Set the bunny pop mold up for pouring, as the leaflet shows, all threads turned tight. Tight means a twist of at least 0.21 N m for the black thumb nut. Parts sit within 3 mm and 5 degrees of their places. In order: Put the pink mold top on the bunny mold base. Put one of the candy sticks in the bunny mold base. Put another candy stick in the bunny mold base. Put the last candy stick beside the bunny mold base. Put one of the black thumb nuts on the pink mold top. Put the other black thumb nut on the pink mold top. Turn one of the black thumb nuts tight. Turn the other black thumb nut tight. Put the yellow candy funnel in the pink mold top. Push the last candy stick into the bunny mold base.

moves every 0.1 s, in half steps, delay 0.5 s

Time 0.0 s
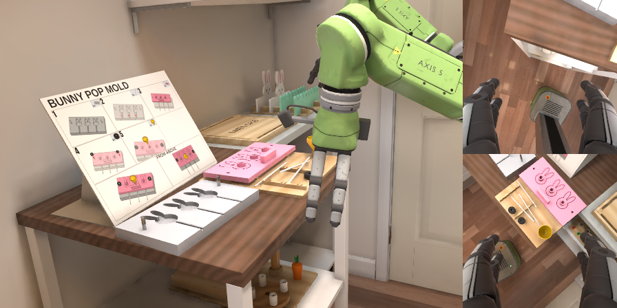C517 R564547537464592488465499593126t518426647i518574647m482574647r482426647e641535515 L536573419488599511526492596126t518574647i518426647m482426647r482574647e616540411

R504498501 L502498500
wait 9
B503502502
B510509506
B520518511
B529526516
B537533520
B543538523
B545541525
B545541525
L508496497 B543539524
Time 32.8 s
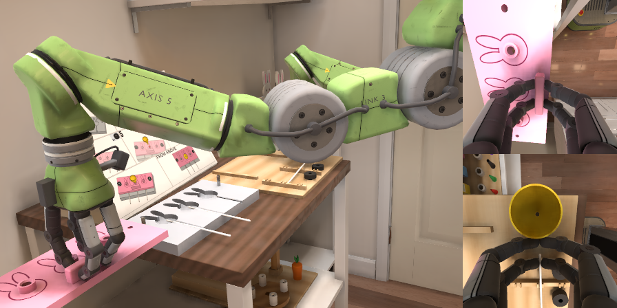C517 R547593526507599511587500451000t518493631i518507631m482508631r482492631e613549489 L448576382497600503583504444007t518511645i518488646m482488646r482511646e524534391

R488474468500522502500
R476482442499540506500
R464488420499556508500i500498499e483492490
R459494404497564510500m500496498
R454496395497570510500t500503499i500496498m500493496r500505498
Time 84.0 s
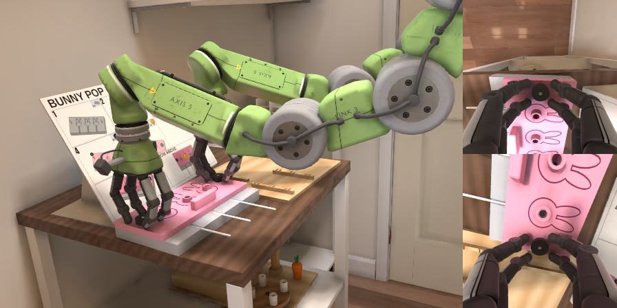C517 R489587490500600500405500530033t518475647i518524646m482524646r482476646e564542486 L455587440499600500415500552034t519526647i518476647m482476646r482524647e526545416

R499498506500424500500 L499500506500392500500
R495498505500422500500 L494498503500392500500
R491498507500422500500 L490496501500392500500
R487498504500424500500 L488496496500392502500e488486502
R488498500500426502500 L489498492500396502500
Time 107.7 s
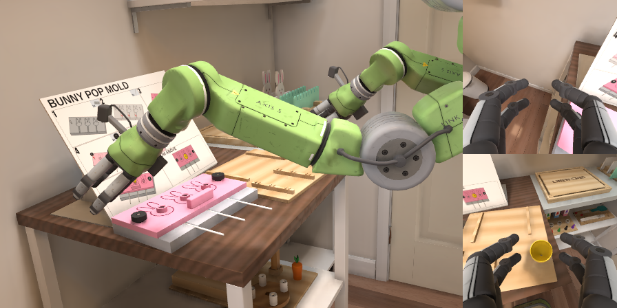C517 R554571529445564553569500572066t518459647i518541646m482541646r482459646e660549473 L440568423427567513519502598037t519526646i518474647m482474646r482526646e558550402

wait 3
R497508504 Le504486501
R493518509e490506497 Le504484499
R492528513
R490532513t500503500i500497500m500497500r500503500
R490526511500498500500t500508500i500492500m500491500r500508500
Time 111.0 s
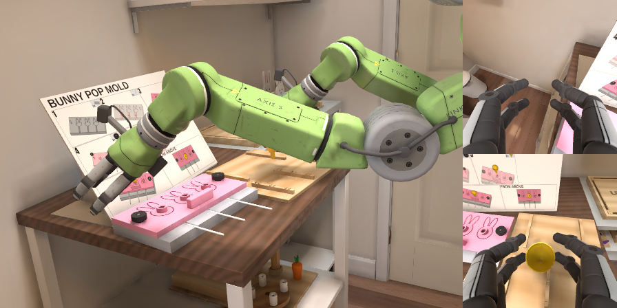C517 R517569506435569533544499590043t518471647i518529646m482531647r482469647e630553483 L440568424427567513518501598037t519526646i518474647m482474646r482526646e559547401

R424500435499478506500m500494499
R433500442499480506500
R442500452499482506500
R453502461499484506500
R464502469499488504500m500494499r500506499
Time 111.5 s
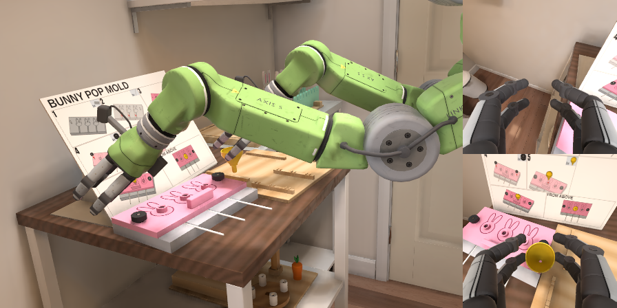C517 R493569485429569516522500598043t518471647i518529646m482531647r482469647e610552481 L440568423427567513518501598037t519526646i518474647m482474646r482526646e559547401

R475502478499492504500m500493499
R484502486499494504500
R491502493500496502500m500493498r500506498
R495502495
R498500498500498502500m500493498r500507498
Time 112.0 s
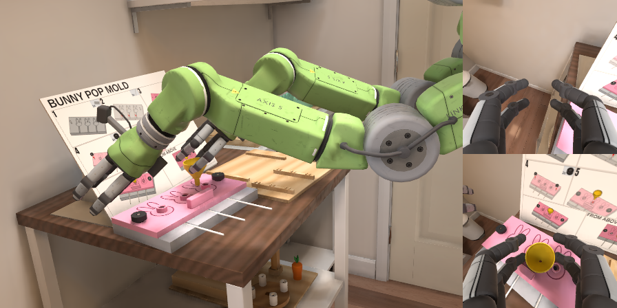C517 R475569470425566504505500600043t518471647i518529646m482531647r482469647e595550478 L440568423427567513518501598037t519526646i518474647m482474646r482526646e559547401

hold
Rm500493499
R502498502
hold
R502498500m500492499r500508499
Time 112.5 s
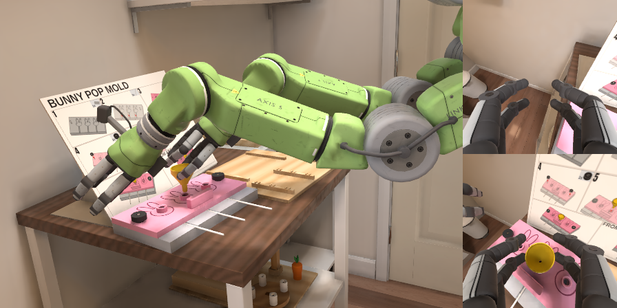C517 R469570466424565500500500600043t518471647i518529646m482530647r482469646e591549477 L440568423427567513519501598037t519526646i518474647m482474646r482526646e559547401

hold
R504498503
R503498505
R503500505r500508499
R502504502
R502506500r500509499
R502506500m500491498
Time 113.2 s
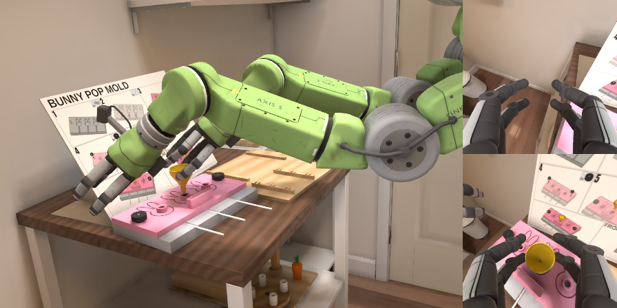C517 R469570466423564499499500600043t518471647i518529646m482530647r482470646e591549477 L440568423427567513519501598037t519526646i518474647m482474646r482526646e559547401

R504506501
R504506501
hold
Rr500509498
hold
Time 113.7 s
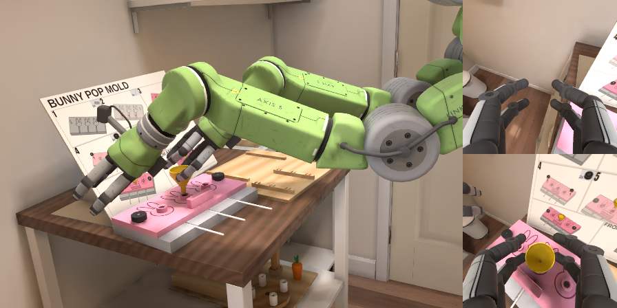C517 R469571466423564499499500600043t518471647i518529646m482530647r482470647e592549477 L440568423427567513519501598037t519526646i518474647m482474646r482526646e559547401

hold
hold
Rm500490498r500510498
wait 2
R504502503
R504506503
R504510501
R502512500r500510497
R502508500
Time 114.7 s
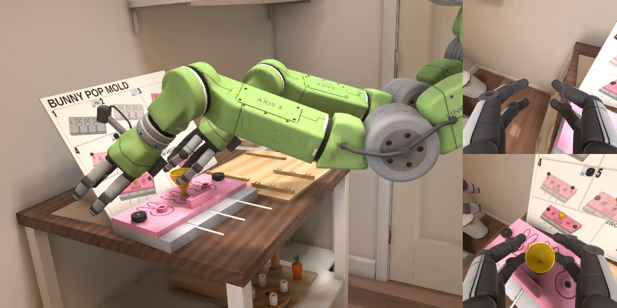C517 R469573466423564499499500600043t518471647i518529646m482530647r482470647e592550477 L440568423427567513519501598037t519526646i518474647m482474646r482526646e559547401

R502504500t500497500i500503500m500492498r500508498
R504502501t500492500i500508500m500499498r500501499
Rt500488500i500512500m500505499r500495499
Rm500507499r500493499
Rm500508500r500492500
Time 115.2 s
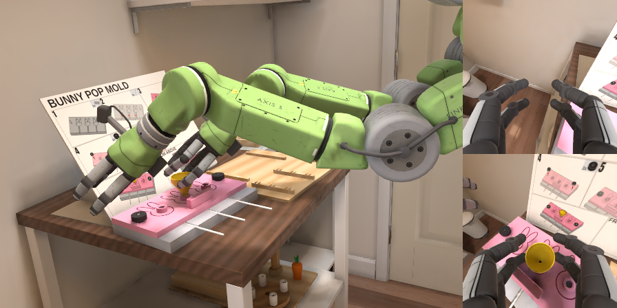C517 R469575466423564499499500600043t518471647i518529646m482530647r482470647e592551478 L440568423427567513519501598037t519526646i518474647m482474646r482526646e559547401

Ri500503500m500508501r500492501
hold
hold
hold
Rm500501500r500499500
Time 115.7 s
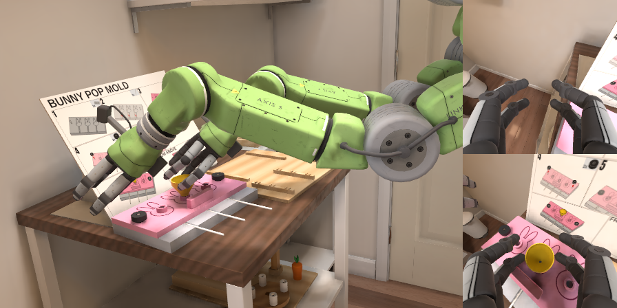C517 R469576466423564499499500600063t518460647i518539647m482534646r482466646e592551478 L440568423427567513519501598037t519526646i518474647m482474646r482526646e559547401

R504496501
R510486501
R520474503
R531460506
R540454516498502500500
R549458537498506498500
R555470558500510498500
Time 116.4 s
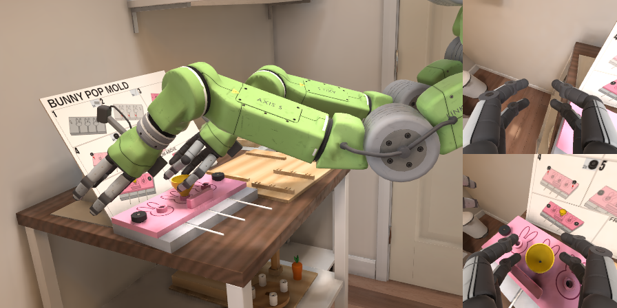C517 R469576466423564499499500600067t518458647i518542647m482542647r482459647e593551478 L440568423427567513519501598037t519526646i518474647m482474646r482526646e559547401

R556482574500512498500
R559488585499514496500
R558492591501514496500
R556494590500514498500
R555496586500514498500
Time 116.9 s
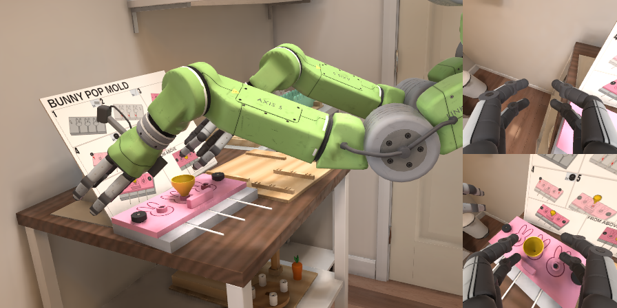C517 R480565472424564501502501600067t518458647i518542647m482542647r482458647e599550479 L440568423427567513519501598037t519526646i518474647m482474646r482526646e559547401

R552494580500514498500
R543496568500512498500
R537498556500510498500
R529498542502508498500
R520498531
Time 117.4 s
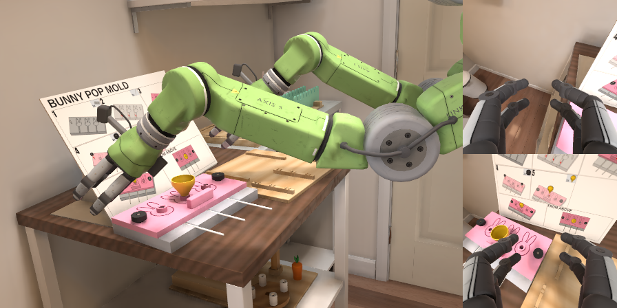C517 R495563495426566510514501599067t518458647i518542647m482542647r482458647e611552484 L440568423427567513519501598037t519526646i518474647m482474646r482526646e559547401

R513498520500504500500
R509498509
hold
hold
R502500500
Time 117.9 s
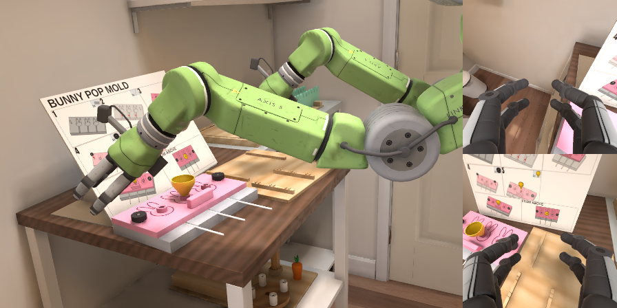C517 R505562511428567516522500597067t518458647i518542647m482542647r482458647e618553485 L440568423427567513519501598037t519526646i518474647m482474646r482526646e559547401

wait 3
R504498484497502494500t500506500i500494500m500494500r500506500
R505496466492506487500t500511500i500489500m500489500r500511500
R503496446487508480500t500512500i500488500m500488500r500512500
R504498430484510472500t500512500i500488500m500488500r500512500
R504496412481514463500t500513500i500488500m500488500r500512500
R506496396478518457500t500513500i500488500m500488500r500512500
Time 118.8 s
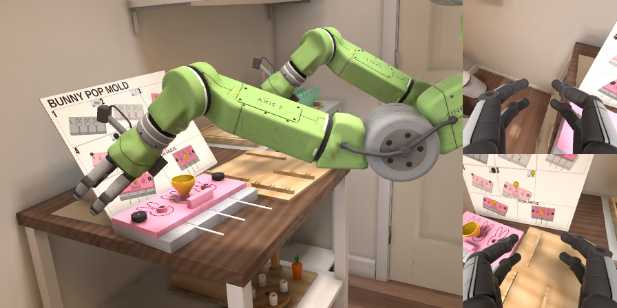C517 R506562513428567517524501597067t518458647i518542647m482542647r482458647e619553485 L440568423427567513519501598037t519526646i518474647m482474646r482526646e559547401

R508500386478522455500t500506500i500489500m500489500r500511500
R508508384478524453500t500505500i500495500m500495500r500505500
R507526390480522453500t500502500i500499500r500501500
R507542402484518457500t500506498i500495498m500495498r500505498
R508558428488514468500t500501500i500497500m500498500r500502500
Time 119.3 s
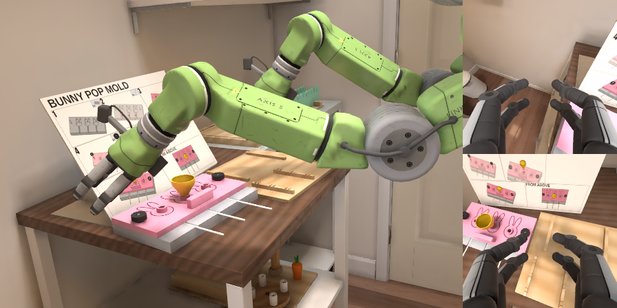C517 R507562499443581514532506595040t518473647i518529647m482529647r482471647e609546484 L440568424427567513518501598037t519526646i518474647m482474646r482526646e559547401

R507564452493510479500t500503499i500495499m500495499r500505499
R506562471494506487500t500505498i500492497m500492497r500508497
R504554484497504494500t500499500i500501500m500500501r500500501
R505542495r500498501
R504528499
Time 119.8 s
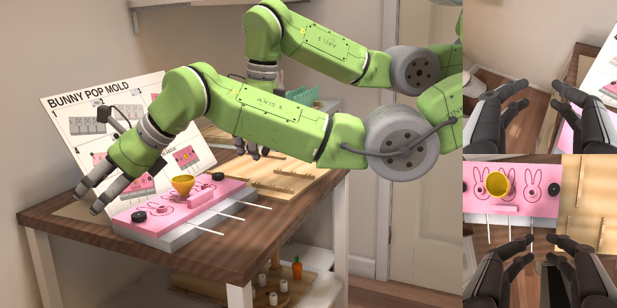C517 R509568466488599504555503584017t518484647i518518646m482517646r482482646e588532476 L440568423427567513518501598037t519526646i518474647m482474646r482526646e559547401

R502520500
R502512500m500501500
R502506500
hold
hold
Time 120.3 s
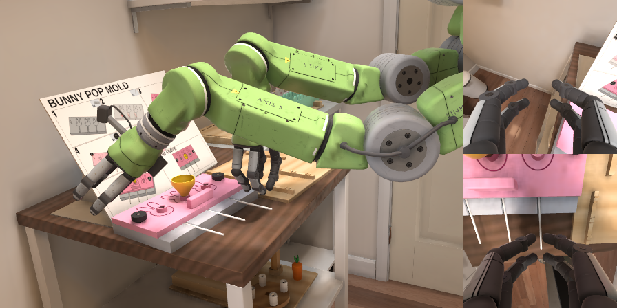C517 R510583458500600501560499580011t518486646i518513645m482513646r482487646e584536473 L440568423427567513519501598037t519526646i518474647m482474646r482526646e559547401

hold
R503510505498500500500
R503522506
R503524505
R504522503t500502500i500499500m500497499r500502500
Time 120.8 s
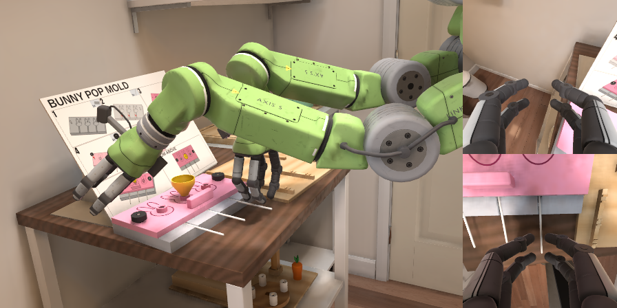C517 R510587458500600501560499580015t518485646i518516646m482515647r482485646e584538473 L440568423427567513519501598037t519526646i518474647m482474646r482526646e559547401

R504516503t500504500i500496500m500494499r500504500
R504508503m500495500
R502502500t500504500m500496500r500505500
Rt500504500i500496500m500496500r500505500
Rt500504500m500495500r500505500
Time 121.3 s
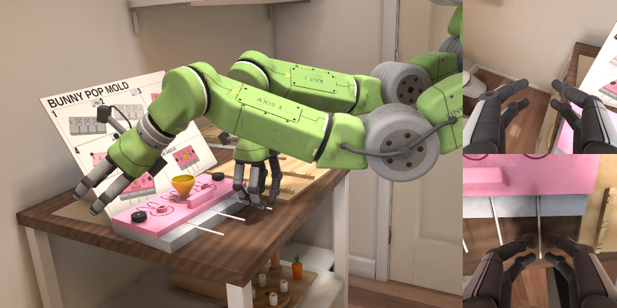C517 R510591459500600500560500580015t518485646i518516646m482515647r482485646e585540474 L440568423427567513519501598037t519526646i518474647m482474646r482526646e559547401

Rt500504500i500496500r500505500
Rt500499500i500496500m500501500r500500499
R499498504i500496500m500500499r500500499
R497500506t500503499i500498499m500495498r500505498
R495500507t500507498i500494497m500490497r500509497
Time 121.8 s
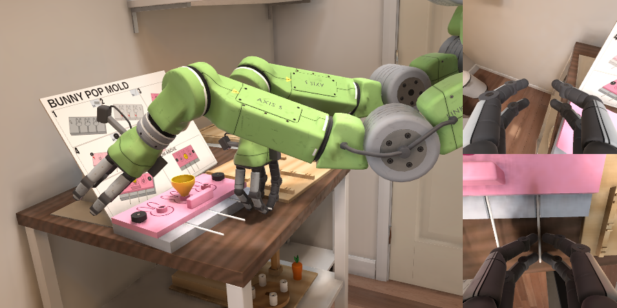C517 R510593459500600500560500580004t518490646i518511646m482509647r482491647e585542474 L440568423427567513519501598037t519526646i518474647m482474646r482526646e559547401

R493500509m500491497
R491498509t500505498
R491498509
R495498507
R499498504r500508497
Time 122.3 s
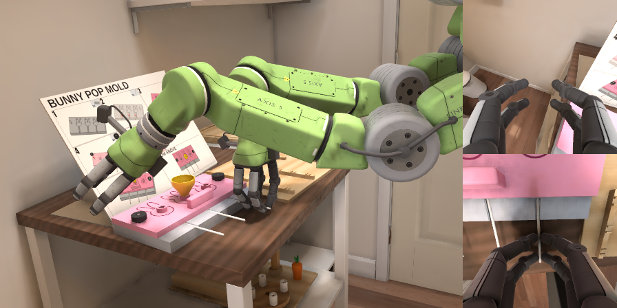C517 R509593459500600500560500580001t518491647i518508646m482509647r482492647e584541474 L440568423427567513519501598037t519526646i518474647m482474646r482526646e559547401

R502500502
Rt500504499i500496499m500494498r500506498
Rt500501499i500499499m500498499r500502499
R502498502t500499500i500501500m500501500r500499500
Rt500499500i500501500m500501500r500499500
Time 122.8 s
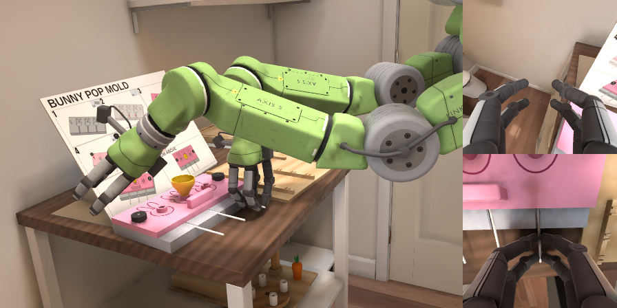C517 R507593461500600500560500580000t518492647i518508646m482508647r482492647e582540475 L440568423427567513519501598037t519526646i518474647m482474646r482526646e559547401

Rt500498500i500502500m500502500r500498500
Rt500498500i500503500m500503500r500498500
Rt500494500i500506500m500506500r500494500
Rm500506500r500494500
hold
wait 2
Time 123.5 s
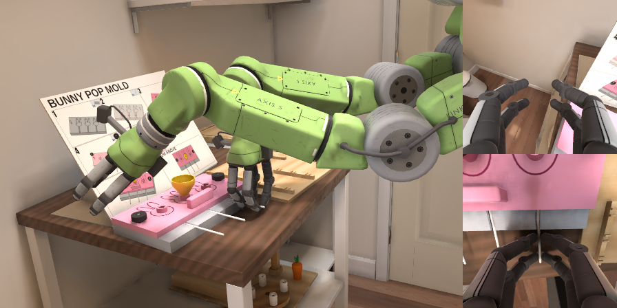C517 R507593461500600500560500580004t518489647i518509646m482510647r482490647e582540475 L440568423427567513519501598037t519526646i518474647m482474646r482526646e559547401

Ri500501501
hold
Ri500501500
R504496501
R504482501
R502466500
R501450504500500502500
R502436514501500504500
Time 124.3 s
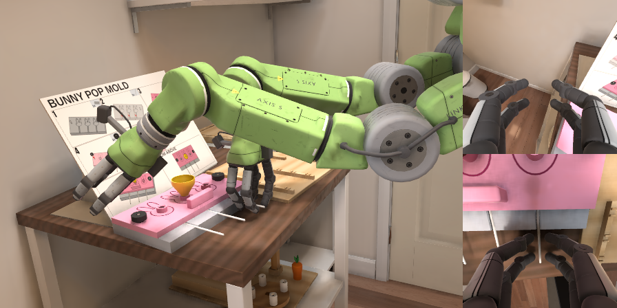C517 R507593461500600500560500580016t518484647i518516647m482516647r482484647e582540475 L440568423427567513519501598037t519526646i518474647m482474646r482526646e559547401

R501424534505498509500
R502424559508496515500
R501438583511494522500
R498458601515492526500
R497476611516492528500
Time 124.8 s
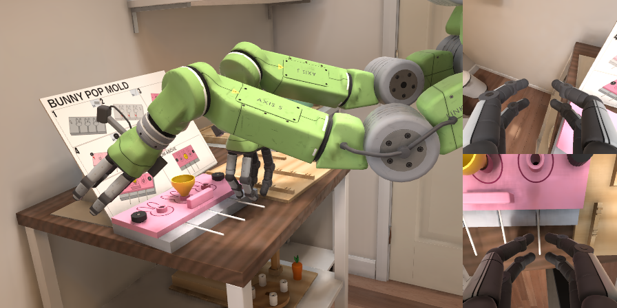C517 R506585462499600500560501580016t518484647i518516646m482516647r482484647e582538475 L440568423427567513519501598037t519526646i518474647m482474646r482526646e559547401

R496490615516492530500
R498498615518492531500e551534527
R498502615520492531500
R497502613520494531500
R497502611520494529500
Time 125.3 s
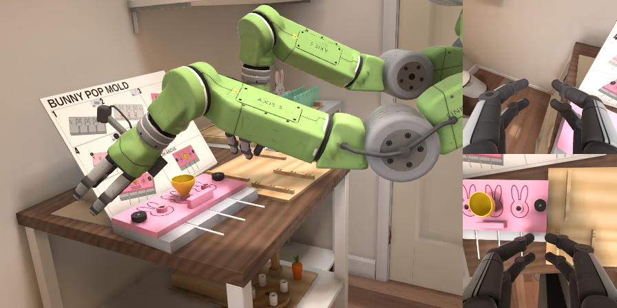C517 R505569483480598509555504584016t518484647i518516646m482516647r482484647e589535480 L440568423427567513519501598037t519526646i518474647m482474646r482526646e559547401

R498502603519494527500
R497502593517496526500
R498502576513496522500
R500500563512496518500
R499500548510498514500
